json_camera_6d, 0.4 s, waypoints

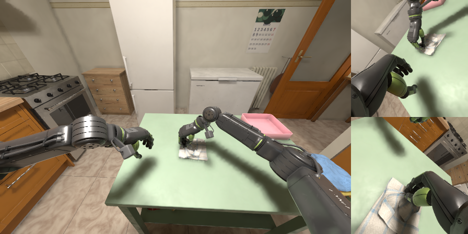R 55 147 616, 2 81 59, -99 -6 10, 0, tips 18 46 123, 23 59 125, 5 49 126, -13 49 122, -28 51 109. L -123 133 462, 5 77 64, -55 56 -62, 36, tips 15 -21 124, 21 -72 125, 4 -73 125, -13 -73 121, -28 -75 109. Base. Camera 1309, 0 -81 -58
{"right": {"position": [0.055, 0.147, 0.616], "rotation": [-0.118, 0.587, -0.801, -0.993, -0.057, 0.105], "gripper": 0.000, "thumb": [0.018, 0.046, 0.123], "index": [0.023, 0.059, 0.125], "middle": [0.005, 0.049, 0.126], "ring": [-0.013, 0.049, 0.122], "little": [-0.028, 0.051, 0.109]}, "left": {"position": [-0.123, 0.133, 0.462], "rotation": [0.835, 0.318, -0.449, -0.548, 0.557, -0.624], "gripper": 0.036, "thumb": [0.015, -0.021, 0.124], "index": [0.021, -0.072, 0.125], "middle": [0.004, -0.073, 0.125], "ring": [-0.013, -0.073, 0.121], "little": [-0.028, -0.075, 0.109]}, "base": [0.000, 0.000, 0.000]}

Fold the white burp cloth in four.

{"right": {"position": [0.054, 0.156, 0.622], "rotation": [-0.118, 0.589, -0.799, -0.993, -0.058, 0.104], "gripper": 0.000, "thumb": [0.021, 0.080, 0.102], "index": [0.020, 0.040, 0.117], "middle": [0.005, 0.039, 0.119], "ring": [-0.013, 0.050, 0.122], "little": [-0.028, 0.052, 0.109]}, "left": {"position": [-0.123, 0.133, 0.462], "rotation": [0.835, 0.319, -0.449, -0.548, 0.556, -0.625], "gripper": 0.036, "thumb": [0.015, -0.021, 0.124], "index": [0.022, -0.073, 0.126], "middle": [0.004, -0.073, 0.125], "ring": [-0.013, -0.073, 0.121], "little": [-0.028, -0.075, 0.109]}, "base": [0.000, 0.000, 0.000]}
